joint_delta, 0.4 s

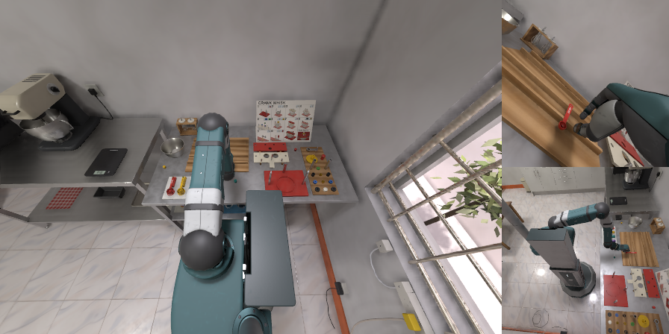R joints 90 66 110 -57 0, 77 -580 76, 0 -42 -91, 1 -91 42, 4, tips 15 33 124, 16 60 126, 7 44 74. Torso joints 779. Base. Head -90 53. Camera -58 99 922, 0 -60 -80, -100 0 0

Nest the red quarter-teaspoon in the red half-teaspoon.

R491535474490511499t500500500i500500500m500500499
